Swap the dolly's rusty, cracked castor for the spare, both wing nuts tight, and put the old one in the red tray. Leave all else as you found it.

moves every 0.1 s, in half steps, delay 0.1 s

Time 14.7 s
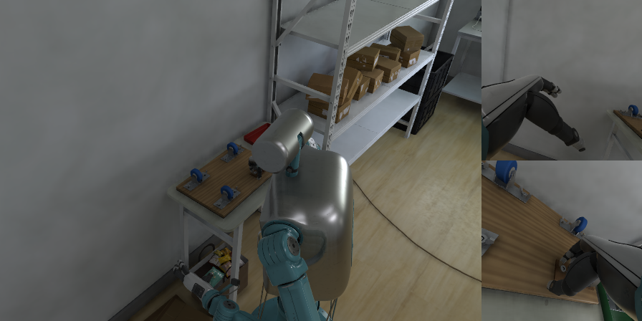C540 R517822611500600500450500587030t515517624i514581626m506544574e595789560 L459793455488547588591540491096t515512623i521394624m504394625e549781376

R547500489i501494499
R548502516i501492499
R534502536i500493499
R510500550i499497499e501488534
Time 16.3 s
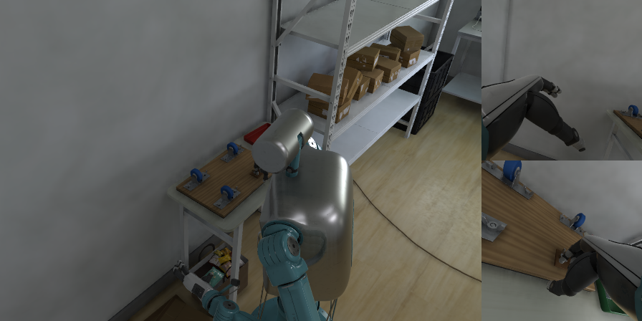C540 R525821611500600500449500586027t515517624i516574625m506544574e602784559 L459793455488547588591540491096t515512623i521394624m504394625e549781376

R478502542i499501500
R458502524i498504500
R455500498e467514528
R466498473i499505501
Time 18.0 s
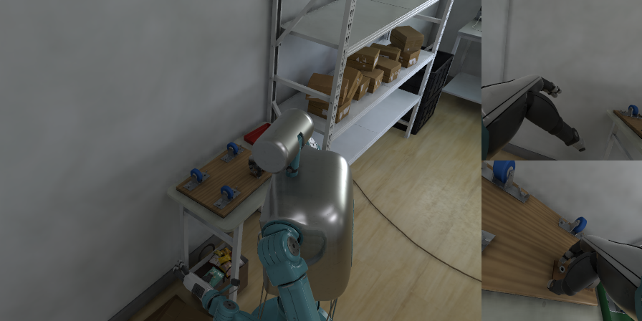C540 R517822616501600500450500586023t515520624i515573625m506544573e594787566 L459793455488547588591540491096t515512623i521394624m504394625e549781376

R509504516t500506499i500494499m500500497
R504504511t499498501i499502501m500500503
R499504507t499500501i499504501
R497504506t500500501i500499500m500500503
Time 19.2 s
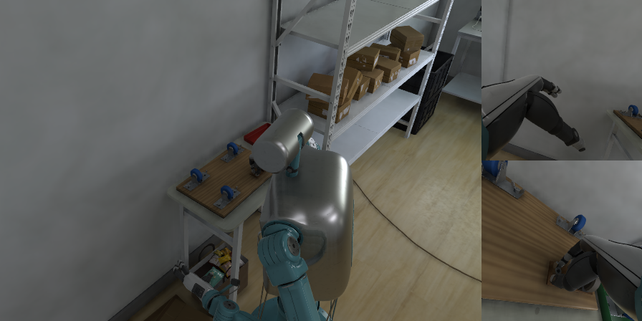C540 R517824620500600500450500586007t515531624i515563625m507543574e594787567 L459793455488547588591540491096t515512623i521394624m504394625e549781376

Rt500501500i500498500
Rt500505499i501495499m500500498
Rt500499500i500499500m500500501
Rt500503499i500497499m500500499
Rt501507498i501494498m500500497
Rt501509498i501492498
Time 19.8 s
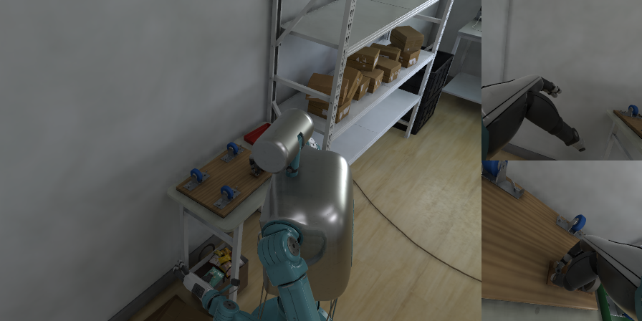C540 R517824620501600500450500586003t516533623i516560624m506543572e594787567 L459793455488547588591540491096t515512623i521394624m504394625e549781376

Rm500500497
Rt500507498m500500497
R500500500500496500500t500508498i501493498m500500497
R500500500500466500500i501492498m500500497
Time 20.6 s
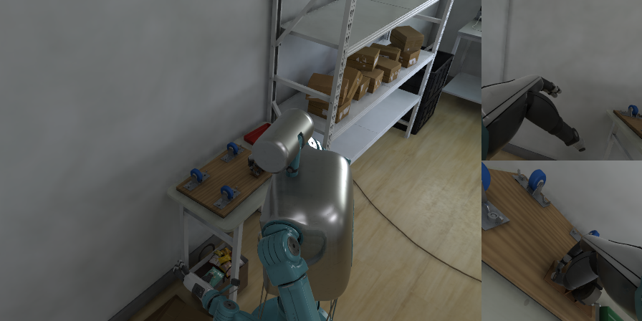C540 R517823620501600500413501549002t516535624i516560625m506544565e603772578 L459793455488547588591540491096t515512623i521394624m504394625e549781376

R500500500498414501500e502424568
R500500500500416500500m500501499
R500500500500414500500
R499500498500414500500
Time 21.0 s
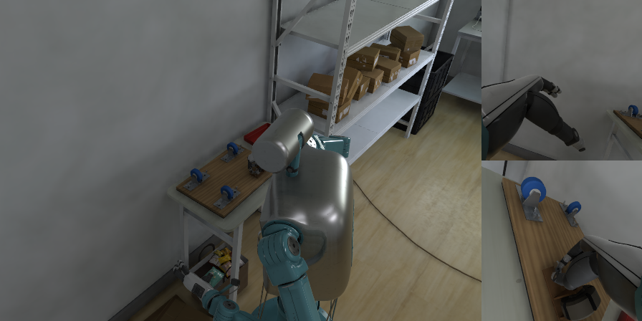C540 R517823620501600500400501498002t516535623i516560625m506544563e603761589 L459793455488547588591540491096t515512623i521394624m504394625e549781376

R500500500498420501500
R500498500498448501500
R500496500500478500500
R502490499
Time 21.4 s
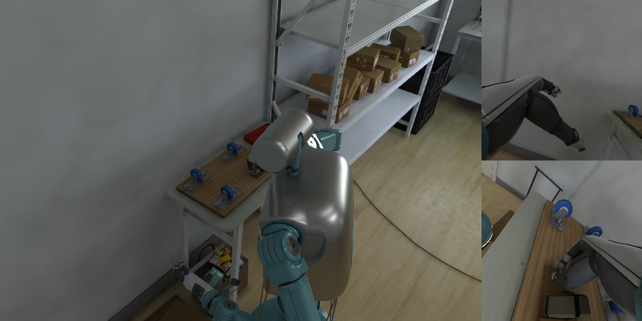C540 R517823620500600500411500454003t515535623i516560625m506545563e595758597 L459793455488547588591540491096t515512623i521394624m504394625e549781376

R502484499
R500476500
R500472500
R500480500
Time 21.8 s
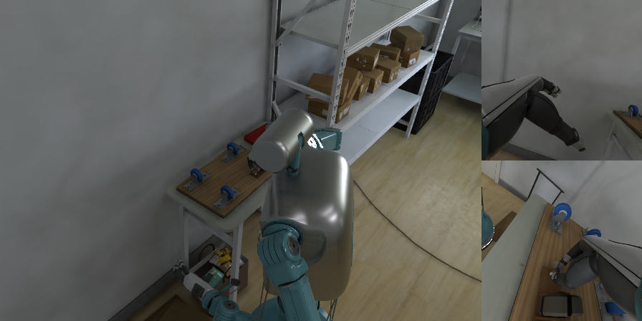C540 R517819620500600500412501453003t515535624i516560625m506545563e595757597 L459793455488547588591540491096t515512623i521394624m504394625e549781376

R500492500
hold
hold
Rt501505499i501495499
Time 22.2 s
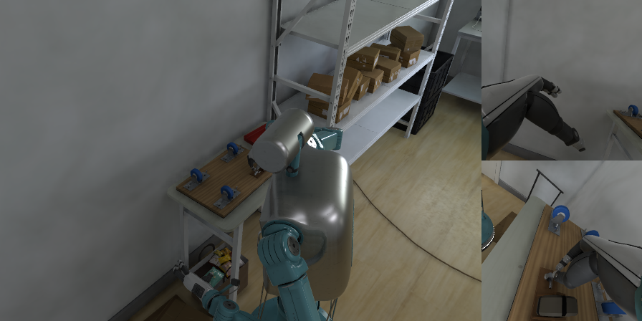C540 R517818620501600500412501453000t516540622i517553623m506545563e596757597 L459793455488547588591540491096t515512623i521394624m504394625e549781376

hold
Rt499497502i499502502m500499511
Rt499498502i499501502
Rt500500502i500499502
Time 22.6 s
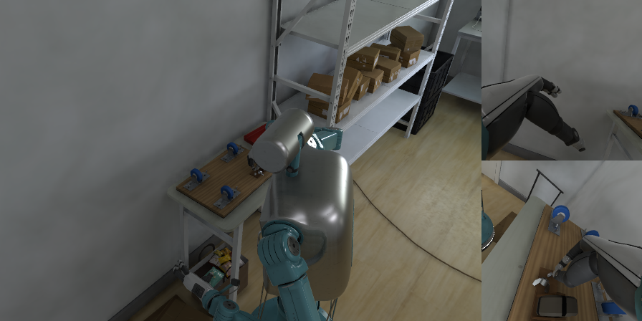C540 R517818620501600500412501453000t515539624i516555625m506543571e595757597 L459793455488547588591540491096t515512623i521394624m504394625e549781376

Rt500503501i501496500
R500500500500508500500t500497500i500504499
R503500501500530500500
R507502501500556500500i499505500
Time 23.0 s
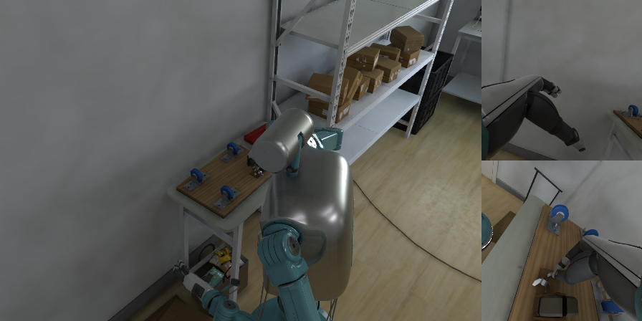C540 R517818620501600500408501461000t515537624i517556625m506544574e597757596 L459793455488547588591540491096t515512623i521394624m504394625e549781376

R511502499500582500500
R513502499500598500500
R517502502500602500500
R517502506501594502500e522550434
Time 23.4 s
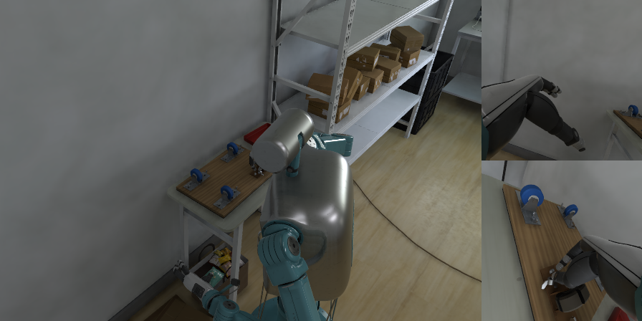C540 R520818620502600500403502524000t515536624i516558626m506544574e607760585 L459793455488547588591540491096t515512623i521394624m504394625e549781376

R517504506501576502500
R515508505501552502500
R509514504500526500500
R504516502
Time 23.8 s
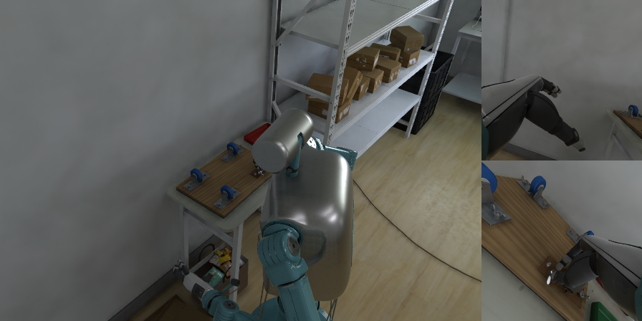C540 R523820621500600500420500560000t515536624i516558626m506544574e607769575 L459793455488547588591540491096t515512623i521394624m504394625e549781376

R501514502
R498512501
R498508504
R494504506
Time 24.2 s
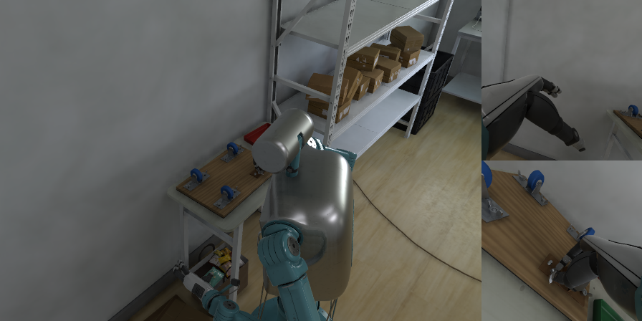C540 R522822622500600500420500560000t515536624i516558626m506544574e607770575 L459793455488547588591540491096t515512623i521394624m504394625e549781376

R488504511
R484504516
R479502519
R477504520
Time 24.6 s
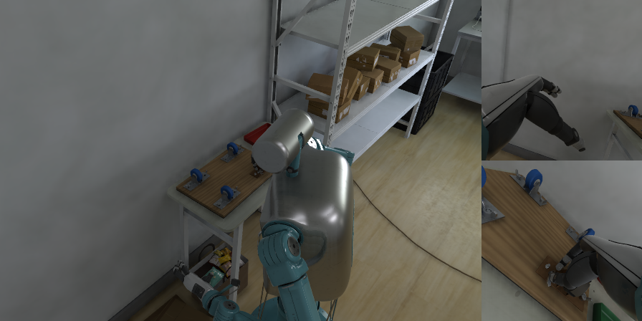C540 R520821624500600499420501560004t515532625i516558626m506544574e604771579 L459793455488547588591540491096t515512623i521394624m504394625e549781376

R477506520t500505499
R480508518t500506499
R484510516
R486510515t501506499
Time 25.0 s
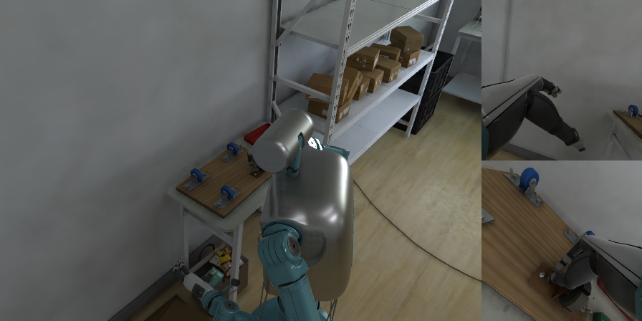C540 R515822627501600499420501560003t515533625i516558626m506544574e600771583 L459793455488547588591540491096t515512623i521394624m504394625e549781376

R485510513t501506499
R483508514
R480506518
R479504519t501503499
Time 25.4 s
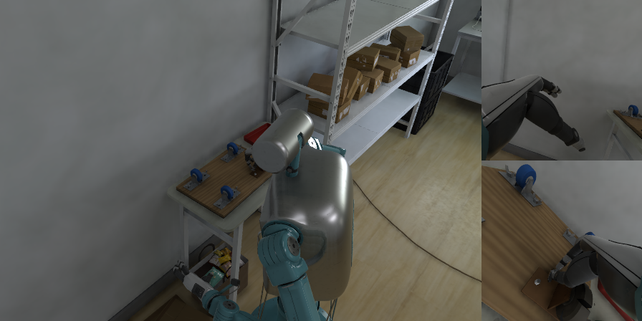C540 R512822630501600499420501560000t515536625i516558626m506544574e597772586 L459793455488547588591540491096t515512623i521394624m504394625e549781376

R475506521
R473504522t501501500
R475498521t500498501
R477498520t500497501
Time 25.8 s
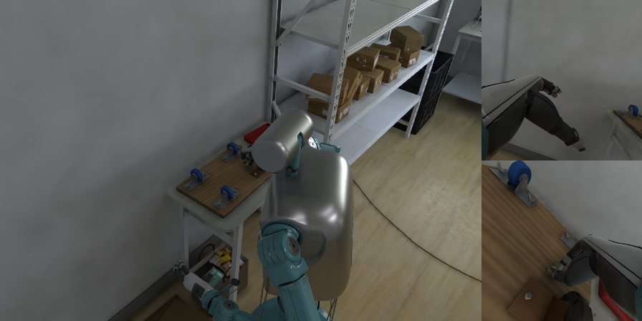C540 R508823634501600499420501560000t516538624i516558626m506544574e593772589 L459793455488547588591540491096t515512623i521394624m504394625e549781376

R480500518t500497500
R486502512
R493500504
hold
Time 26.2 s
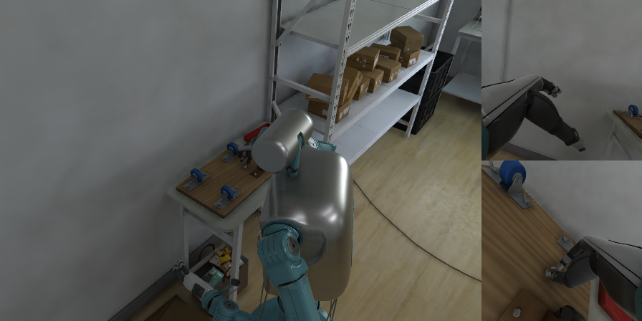C540 R504823637501600499420501560001t515535624i516558626m506544574e589772592 L459793455488547588591540491096t515512623i521394624m504394625e549781376

Rt500501500
Rt500501500
hold
hold
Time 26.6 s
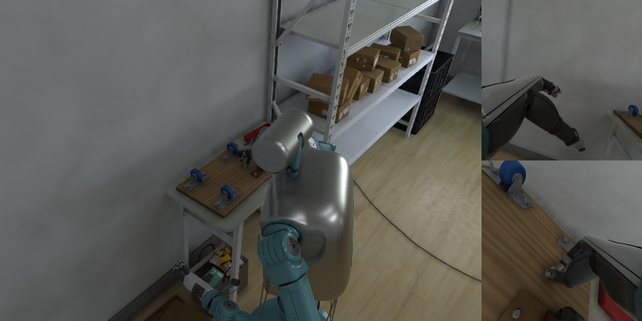C540 R504823637500600500420501560001t515535624i516558626m506544574e589772592 L459793455488547588591540491096t515512623i521394624m504394625e549781376

R498500501
R494500497
R488498491
R489498485
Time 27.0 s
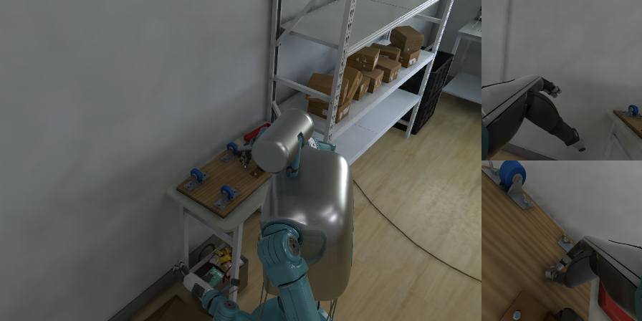C540 R503823636500600499420501560000t515535624i516558626m506544574e588772592 L459793455488547588591540491096t515512623i521394624m504394625e549781376

R493498483
R497500486
R497498490
R499492494
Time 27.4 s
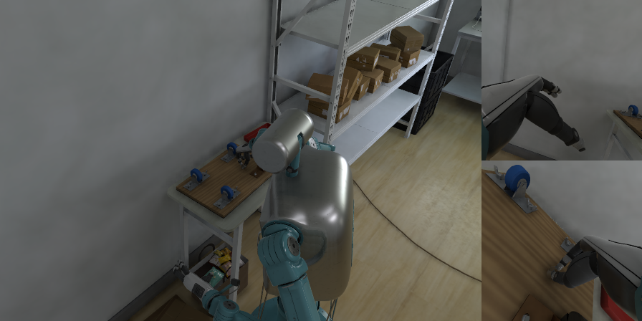C540 R502822633500600500420501560000t515536624i516558626m506544574e588773592 L459793455488547588591540491096t515512623i521394624m504394625e549781376

R500486496
R500478500
R497474502t500497500i500502500
R495474503t500492500i499507500
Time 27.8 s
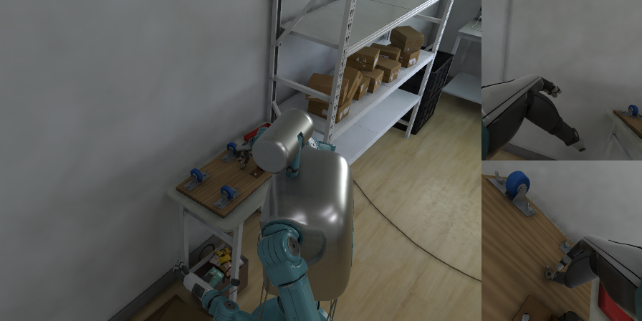C540 R501818633500600500420501560001t515535624i516558626m506544574e588772593 L459793455488547588591540491096t515512623i521394624m504394625e549781376

R495480503
R497488502
hold
hold
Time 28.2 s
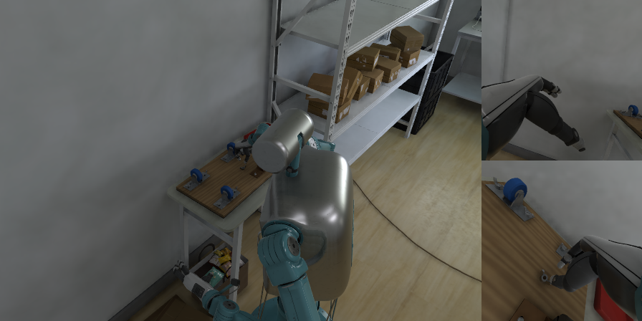C540 R501815633500600500420501560011t515528624i515565626m506544574e588771594 L459793455488547588591540491096t515512623i521394624m504394625e549781376

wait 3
R514500513500492500500
R533500530500484500500
R552498546500474500500
R565496557500468500500
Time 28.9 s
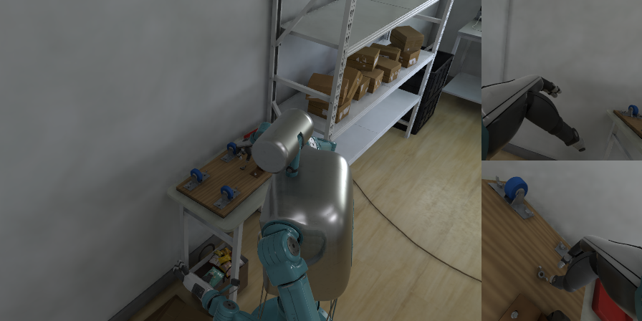C540 R505815637500600499416501554012t515528624i515565626m506544574e591767594 L459793455488547588591540491096t515512623i521394624m504394625e549781376

R580496563500464500500
R587496556500460500500
R587496519502462499500
R578498479502464499500
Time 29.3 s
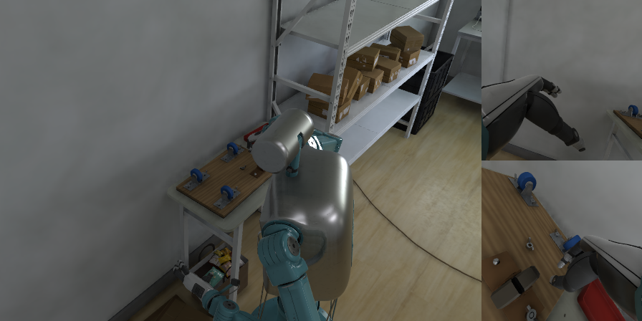C540 R521815649500600499405501530012t515528624i515565626m506544574e596763593 L459793455488547588591540491096t515512623i521394624m504394625e549781376

R563500462500472500500
R545500465500478500500
R527500475500486500500
R516502484499492498500
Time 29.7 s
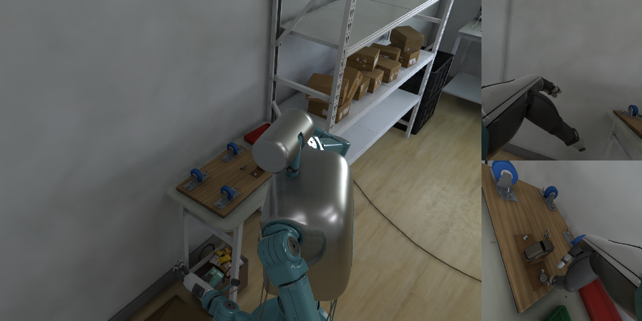C540 R533814642500600500401500511012t515528624i515565626m506544574e602764587 L459793455488547588591540491096t515512623i521394624m504394625e549781376

R508500493499496498500
hold
hold
hold
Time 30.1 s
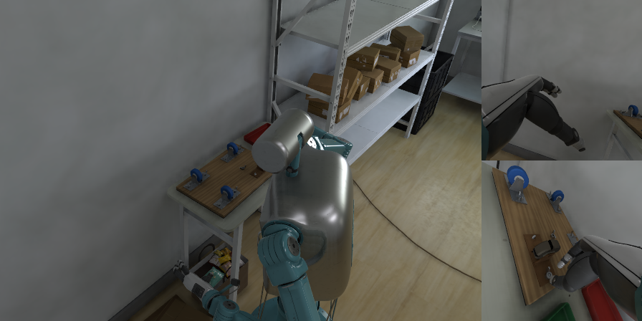C540 R535814641501600500400501509012t515528624i515565626m506544574e603763587 L459793455488547588591540491096t515512623i521394624m504394625e549781376

hold
R497514502
R495526503499498503500
R497532502
R497532499500500500500
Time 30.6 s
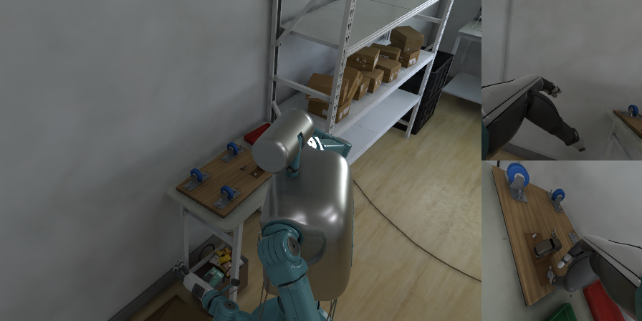C540 R534817641500600500400500508012t515528624i515565626m506544574e602764587 L459793455488547588591540491096t515512623i521394624m504394625e549781376

R500530500
R500524500t500503500i500498500
R500518500t500504500i501495499
R500510500t500502500i500497500
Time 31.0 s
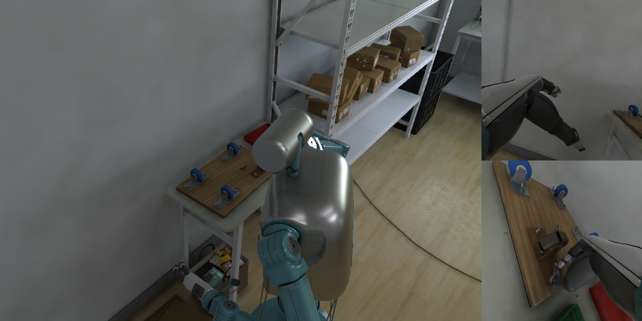C540 R534823641500600500400500508010t515529624i515564626m506544574e600767586 L459793455488547588591540491096t515512623i521394624m504394625e549781376

R500504500500494500500t500501500i500497500
R500502500500484500500t500505499i500494499m500500499
R500504500500462500500t501510498i502490497m500500497
R502504499500440500500t500501500i500501500m500500501
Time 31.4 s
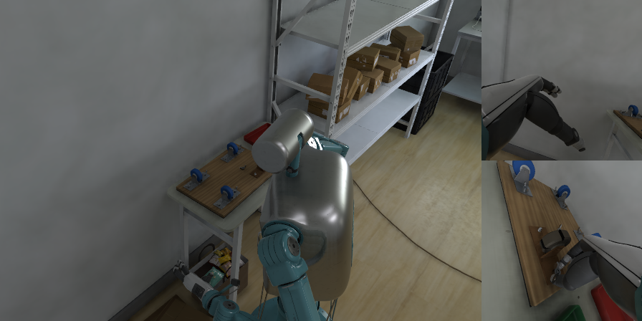C540 R534824641500600500400500503006t515531624i515560626m506544574e600767587 L459793455488547588591540491096t515512623i521394624m504394625e549781376

R502502499500428500500
R500502500500424500500t498500500m500500502
R500504500499424498500i500501500
R500504500499424498500
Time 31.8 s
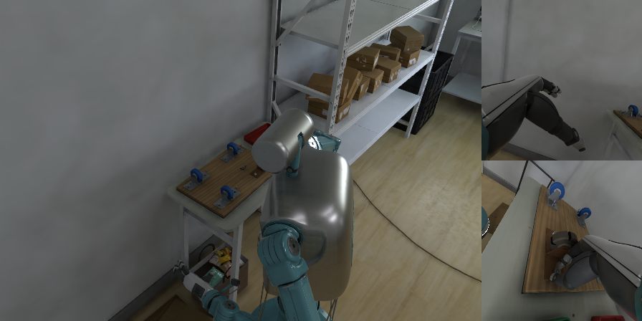C540 R534824642499600500412499452006t518531624i515562626m506544575e588763599 L459793455488547588591540491096t515512623i521394624m504394625e549781376

R501504497499424498500t494502500
R502504496501428497500
R503502498501452497500t491502500e462478526
Rt490502499i500499500
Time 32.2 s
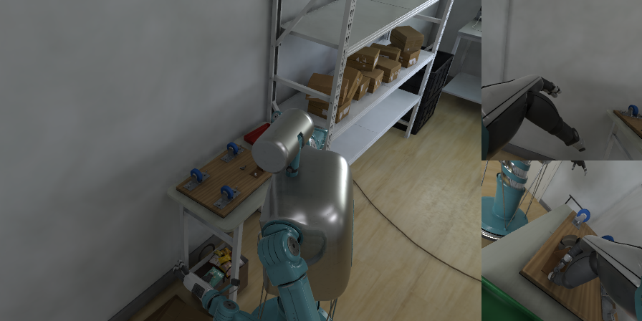C540 R534824642500600500445500417006t519532625i515563626m507543574e577758606 L459793455488547588591540491096t515512623i521394624m504394625e549781376

R501502497500494500500t492501499i500498500m499501501
hold
hold
hold
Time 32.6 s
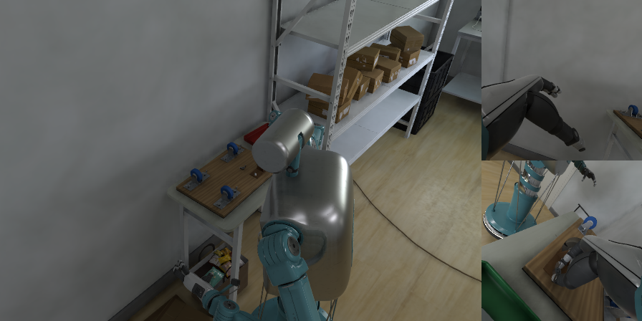C540 R534824641500600499449499414005t513533624i515562626m506543574e577758607 L459793455488547588591540491096t515512623i521394624m504394625e549781376

R498502501502530499500t497500499i500499499
R497502502502562499500t498498499i500501499
R498502504502580499500t499495500i500505500
R499500503500582500500i500504500
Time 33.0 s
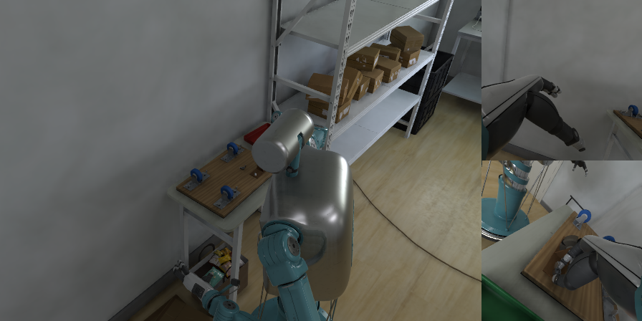C540 R534824642500600500427500432006t511532624i516561625m506544575e585761602 L459793455488547588591540491096t515512623i521394624m504394625e549781376

R504498500501580502500t503494500i499509500
R507496496501580502500t504497500i499507500
R509496488500580500500t503494500i499508500e566514435
R510496481500580500500t502496500i500503500e564508434
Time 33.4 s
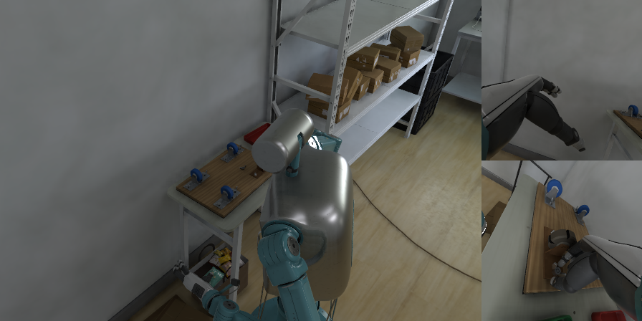C540 R535824642500600500403500476015t514526624i515569625m506544575e595765593 L459793455488547588591540491096t515512623i521394624m504394625e549781376

R510496473500580500500t501494500i500504500
R513496467501578502500
R521498465501564502500t500495500i500504500
R530498472499548503500
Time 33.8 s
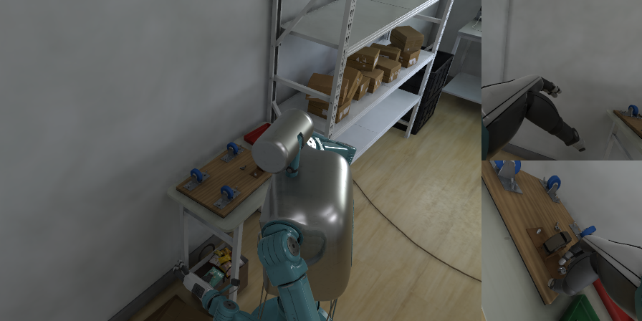C540 R538823636500600500407500537024t515520624i515574625m506544575e610766575 L459793455488547588591540491096t515512623i521394624m504394625e549781375

R539500492498526501500
R542502513i500499500
R530502533
R509500548
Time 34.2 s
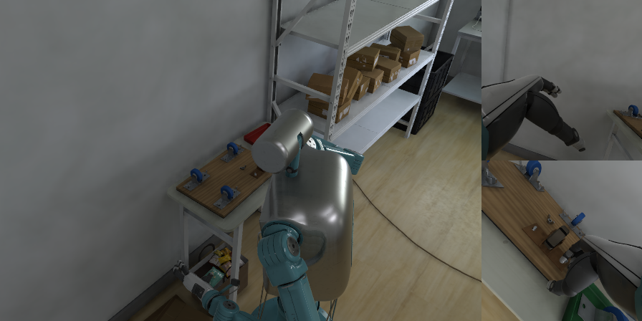C540 R544823634500600500414500552029t515517624i516579625m506544575e612767570 L459793455488547588591540491096t515512623i521394624m504394625e549781375

R482500545i499499500
R462500533i498501501
R451500507i498503501
R452500481i499504501
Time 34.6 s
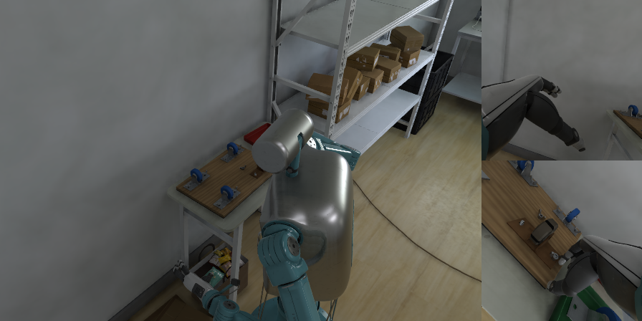C540 R541822642500600500415500552026t515517624i515573625m506544575e608767578 L459793455488547588591540491096t515512623i521394624m504394625e549781375

R470500460i500504500
R495500450
R522500458
R540500473
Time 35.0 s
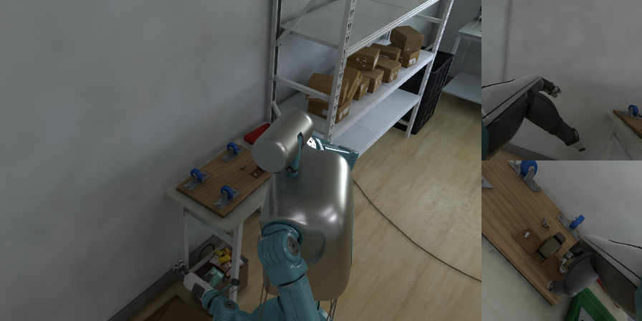C540 R536822636500600500415500552030t515517624i514580626m506544575e609768575 L459793455488547588591540491096t515512623i521394624m504394625e549781375

R547500498i501496500
R542502522500500500500i501494500
R525502543
R502500552i500495499
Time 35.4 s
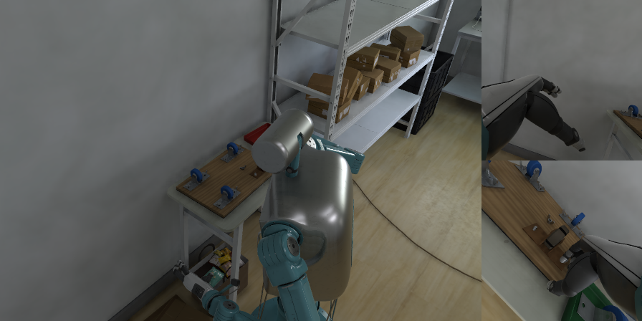C540 R544822634500600500414500552030t515517624i516580626m506544575e613766570 L459793455488547588591540491096t515512623i521394624m504394625e549781375

R476498543i499498499
R459500528
R452500500i499504500
R457500476i499505501
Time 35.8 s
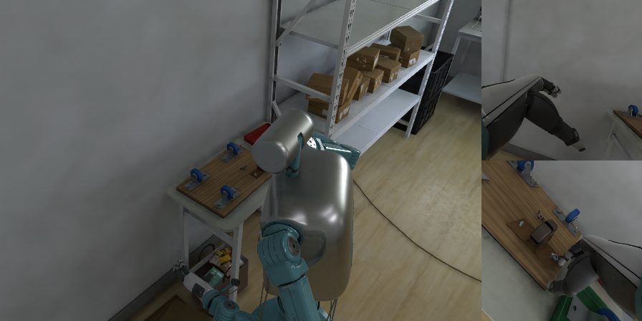C540 R542822642500600500414500552025t515517624i516571624m506544575e609766577 L459793455488547588591540491096t515512623i521394624m504394625e549781375

R476500458i499506501
R498498453
R524500461
R543500478i501498500
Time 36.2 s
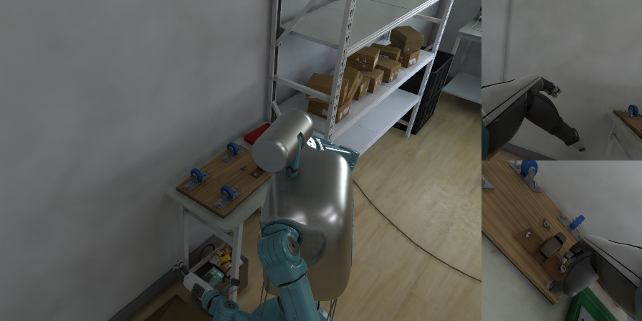C540 R537822635500600500415500552030t515517624i514580626m506544575e609767575 L459793455488547588591540491096t515512623i521394624m504394625e549781375

R547500506i502496500
R539500528i501494500
R519500545i500493499
R496500550i499495499
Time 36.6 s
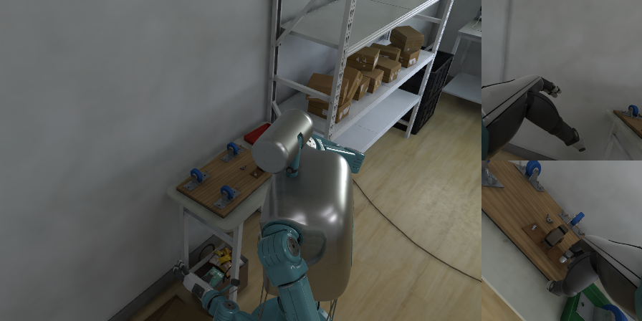C540 R545822635500600500414500552030t515517624i516579626m506544575e613765571 L459793455488547588591540491096t515512623i521394624m504394625e549781375

R471500542
R453500522
R450500494i499504501
R460498470i499505501
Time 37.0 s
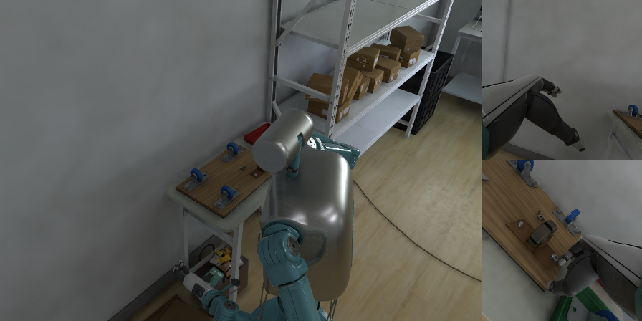C540 R540822642500600500415500552026t515517624i515572624m506544575e608766578 L459793455488547588591540491096t515512623i521394624m504394625e549781375

R484498456i500505501
R506498453
R530500467
R545500486
